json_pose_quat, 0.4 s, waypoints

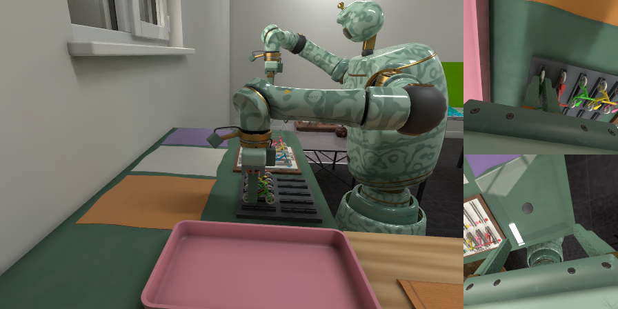R 494 -75 198, 0 0 -100, 0 -100 0, 110. L 493 552 49, 0 -1 -100, 9 -100 1, 8. Base. Camera 441 1092 346, 17 -92 -35, -98 -18 1
{"right": {"position": [0.494, -0.075, 0.198], "rotation": [0.000, 1.000, 0.000, -0.001], "gripper": 0.110}, "left": {"position": [0.493, 0.552, 0.049], "rotation": [0.003, 0.999, 0.045, 0.000], "gripper": 0.008}, "base": [0.000, 0.000, 0.000]}

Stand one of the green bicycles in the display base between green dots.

{"right": {"rotation": [0.000, 1.000, 0.000, 0.000]}, "left": {"position": [0.492, 0.548, 0.090], "gripper": 0.007}}
